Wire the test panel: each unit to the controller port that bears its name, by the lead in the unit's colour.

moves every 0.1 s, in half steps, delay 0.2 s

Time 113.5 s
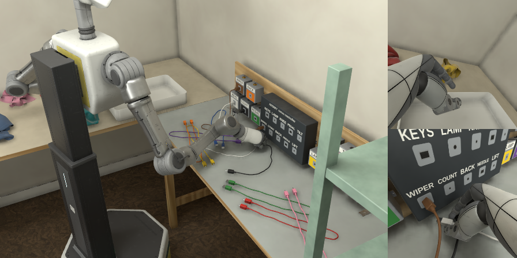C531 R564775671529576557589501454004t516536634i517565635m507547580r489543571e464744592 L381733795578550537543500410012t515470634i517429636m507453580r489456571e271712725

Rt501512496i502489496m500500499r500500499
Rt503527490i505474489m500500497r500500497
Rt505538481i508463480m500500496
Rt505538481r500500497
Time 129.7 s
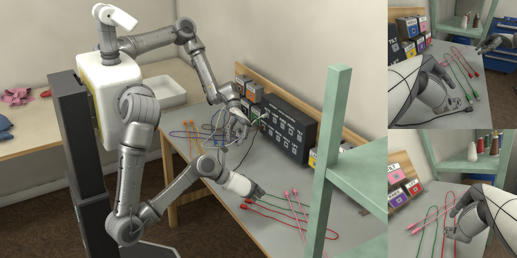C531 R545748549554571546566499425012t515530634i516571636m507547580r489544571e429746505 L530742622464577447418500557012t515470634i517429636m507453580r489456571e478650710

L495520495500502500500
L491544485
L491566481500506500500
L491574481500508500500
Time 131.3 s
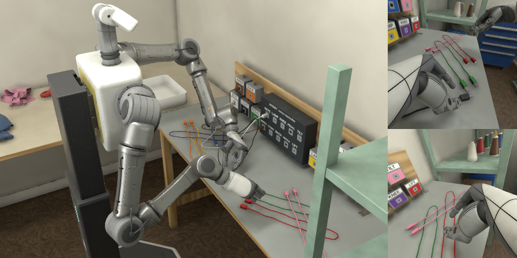C531 R545748549554571546566499425012t515530634i516571636m507547580r489544571e430746505 L524769613461577449421500562012t515470634i517429636m507453580r489456571e481674704

L488522488
L493516495
L496508499
hold
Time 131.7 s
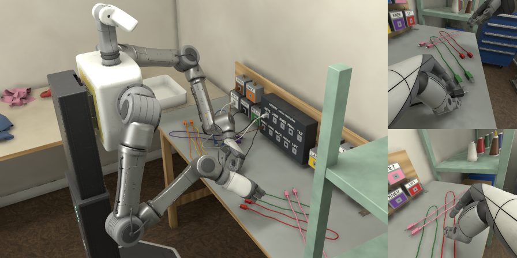C531 R545748549554571546566499425012t515530634i516571636m507547580r489544571e430746505 L521774610460576449421500562012t515470634i517429636m507453580r489456571e480680702

hold
L498500500493500507500t501498500i500504500
L498502500484500513500t501496500i500505500
L498502502480500516500i500505500
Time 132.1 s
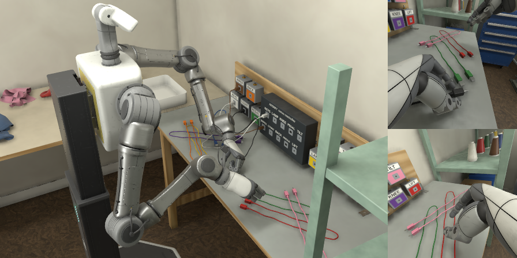C531 R545748549554571546566499425012t515530634i516571636m507547580r489544571e430746505 L521774610459575448421500562011t515469634i517430636m507453580r489456571e480680702

L498502502480500514500t500497501i500506500
L498500502487500508500t500497501i500506500
L496498501t501496500i501506500
Lt500493498i501507498
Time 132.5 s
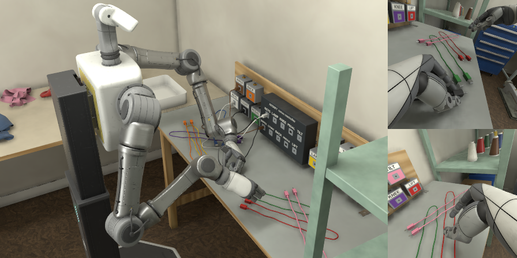C531 R545748549554571546566499425012t515530634i516571636m507547580r489544571e430746505 L521775610452563439421500562004t516465635i517437636m507453580r489456571e482683698

Lt502481493i503518492m500500497r500500497
Lt502481493i503519492
L500496502t501482494i503517493m500500496r500500497
L506482511t501483494m500500497r500500497
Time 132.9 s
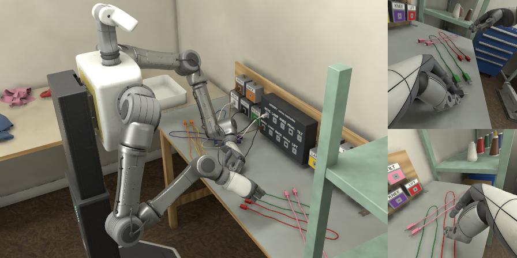C531 R545748549554571546566499425012t515530634i516571636m507547580r489544571e430746505 L521775610452563439421500562001t516463634i517439635m507453578r489456569e481683699

L514466520500496500500t501483494m500500497r500500497
L515456528500486500500t501482494m500500497r500500497
L515452530500474500500t501483494m500500497r500499497
L511454530500466500500t501483494m500500497r500499497
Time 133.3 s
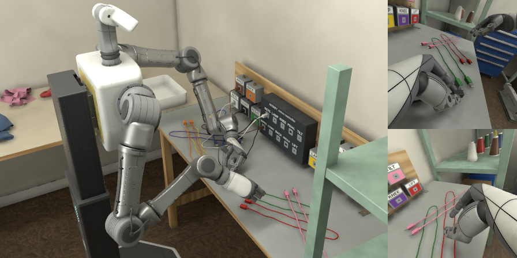C531 R545748549554571546566500425012t515530634i516571636m507547580r489544571e430746505 L524769613455563437419500558001t516463634i517439635m507453575r489456566e480678703

L509458529500464500500t501483494m500500497r500499497
L506464525500464500500t502481493i504519492m500500497r500499497
L506468523498462500500t502477491i504523490m500500497
L506472523498462498500t503473489i504526487m500499497r500499499
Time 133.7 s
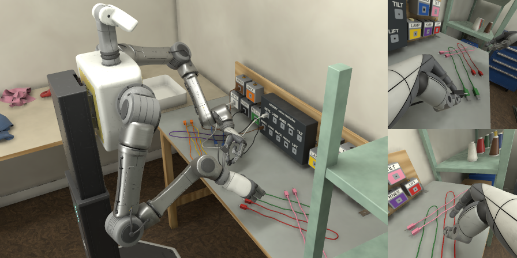C531 R545748549554571546566499425012t515530634i516571636m507547580r489544571e429746505 L527760619472563428406499535001t516463634i518439636m507452571r489455562e466683718

L506474525500462498500t503470487i502530484r500499499
L504478524500462500500t504467485i504533482
L504480522500462500500t505464482i506536479
L505482519500460498500t505464482
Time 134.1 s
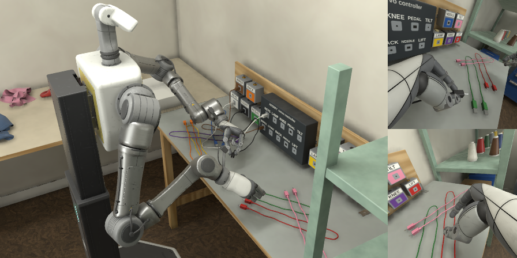C531 R545748549554571546566499425012t515530634i516571636m507547580r489544571e430746505 L530754624493563423400499508001t516463634i518439635m507451568r489454560e445703723

L507482519500460498500t505464482i507535480
L507484517498462498500t505464482
L507486517498462498500t505464482e458564459
L507488515500462500500t505464482
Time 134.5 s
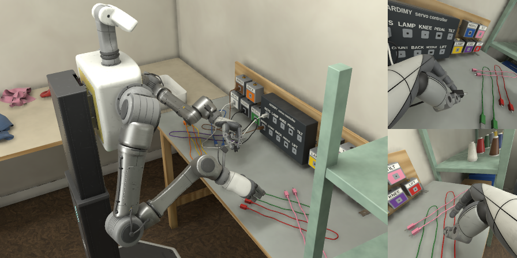C531 R545748549554571546566499425012t515530634i516571636m507547580r489544571e430746505 L532751629516564424402500479001t517462634i518439635m507451568r489454560e430721717

L507488515500462500500t505464482
L506488513500462498500t505464482
L508490513500462498500t505464482
L510492512500462498500t505464482
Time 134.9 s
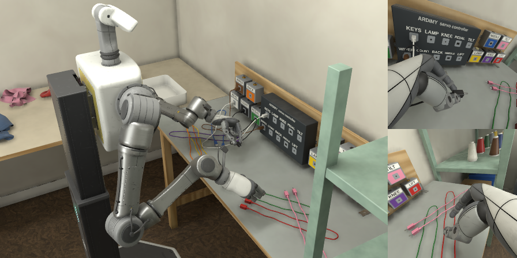C531 R545748549554571546566499425012t515530634i516571636m507547580r489544571e430746505 L535748634536563432412499453001t517462634i518439635m507451568r489454560e423732708

L510494512500462498500t505464482e497540438
L510494510500462500500t505464482e503534438
L512494510500462500500t505464482e509532435
L512496510502462500500t505464482e513530433
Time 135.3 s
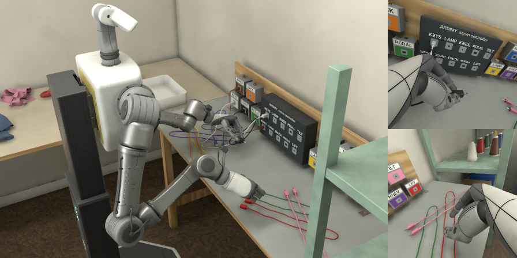C531 R545748549554571546566499425012t515530634i516571636m507547580r489544571e430746505 L538747639554563444429499430001t517462634i518439635m507451568r489454560e421741695

L514496510502462498500t505464482e517524436
L514496510502462498500t505464482
L514498510500464500500t505464482
L516498509500464500500t505464482e540500462
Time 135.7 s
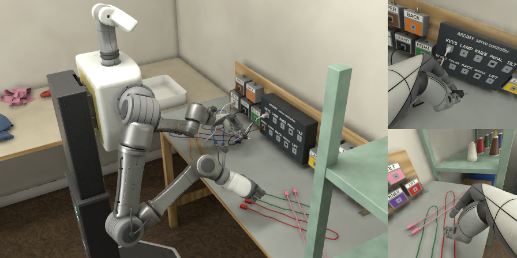C531 R545748549554571546566499425012t515530634i516571636m507547580r489544571e430746505 L541746644567563462451500413001t517462634i518439635m507451568r489454560e424746682

L518498511500462498500t505464482e548494473
L521500513502462498500t505464482e544496460
L519502513502462500500t504468485i506533482e539498446
L519502513500462500500t504471487i506529485e541496444
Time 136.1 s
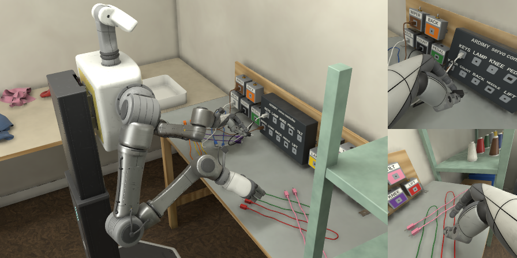C531 R545748549554571546566499425012t515530634i516571636m507547580r489544571e430746505 L545747648576563482477500403001t517462634i518439635m507451568r489454560e432746674

L519504513500462500500t504467485i506533482e543494446
L521506515502462500500t505464482i507536479e546490447
L521508517502462500500t505467485i507533483e549484453
L523510516500462500500t504474489i505526487m500500499e558474471
